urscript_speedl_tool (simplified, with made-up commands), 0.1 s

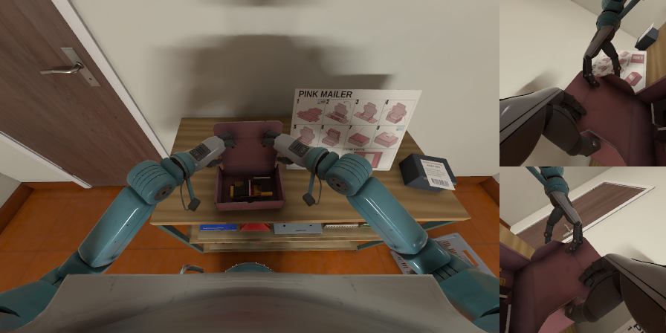R 71 409 332, -27 80 54, -68 -55 48, 50, tips 16 14 125, 21 79 125, 4 80 125. L -76 409 325, 22 80 56, -64 55 -53, 50, tips 16 -15 125, 21 -79 125, 4 -81 125. Base. Head 0 56. Camera 1357, 0 83 56, 100 0 0

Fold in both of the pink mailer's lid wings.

right: speedl(in_tool([0.000, 0.000, 0.000, 0.00, 0.00, 0.00]), a=5)
right: rq_move(126)
right: set_thumb([0.000, 0.000, 0.000])
right: set_index([0.000, 0.000, 0.000])
right: set_middle([0.014, -0.003, 0.000])
left: speedl(in_tool([0.000, 0.000, 0.000, 0.00, 0.00, 0.00]), a=5)
left: rq_move(126)
left: set_thumb([0.000, 0.000, 0.000])
left: set_index([0.000, 0.000, 0.000])
left: set_middle([0.000, 0.000, 0.000])
set_base([0.000, 0.000, 0.00])
set_head([0.00, 0.00])
